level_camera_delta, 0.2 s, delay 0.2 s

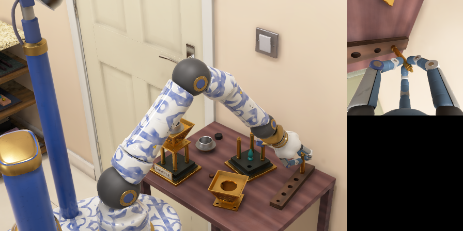R 352 1086 1407, 57 74 35, 63 -67 39, 11, tips 0 -13 145, 13 6 145, -13 6 146. Camera 1171, -3 54 84, 100 5 0

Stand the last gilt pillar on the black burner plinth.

R500493500496500505489t500505498i491496495m509497496
